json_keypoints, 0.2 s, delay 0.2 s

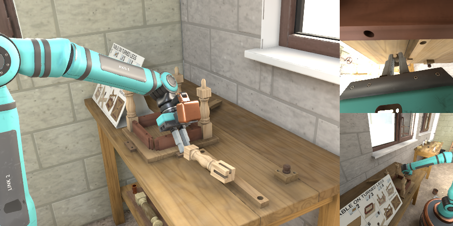R 582 131 55, 12 -65 -75, 93 34 -14, 14. Base. Camera 333 -767 570, 21 90 -39, 97 -25 -7
{"arm": {"points": [566.9, 208.9, 145.5, 565.9, 125.2, 57.8, 597.3, 136.6, 53.1]}, "base": [0.0, 0.0, 0.000]}

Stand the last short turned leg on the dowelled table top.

{"arm": {"points": [563.0, 210.9, 183.2, 568.3, 122.8, 100.7, 588.2, 137.7, 90.5]}}
